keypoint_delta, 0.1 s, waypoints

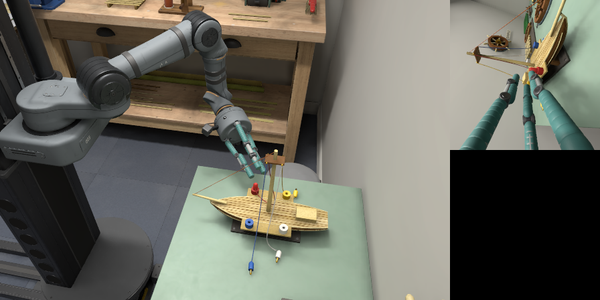R 85 696 687, 36 16 -92, -80 56 -22, 26. Base. Camera 801, 0 67 74, 100 0 0

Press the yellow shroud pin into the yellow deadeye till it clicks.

R518477508490533500489534511 B501500500
